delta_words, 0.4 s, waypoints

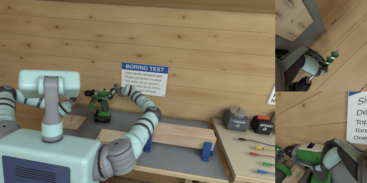R -180 559 1084, -83 55 0, 0 0 100, 53, tips 14 8 104, 18 73 105, 4 73 105. L -417 557 1079, 2 -50 87, -1 -87 -50, 15, tips 12 -25 104, 18 -53 105, 3 -54 105. Base. Camera 776, 2 43 90, 100 -5 0

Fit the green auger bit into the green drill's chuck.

R right 0 ccw 1 close 15t503551480i498466492m500483496 L away 2 tipright 1 close 15t501489497i499509498m500505498 B500500500
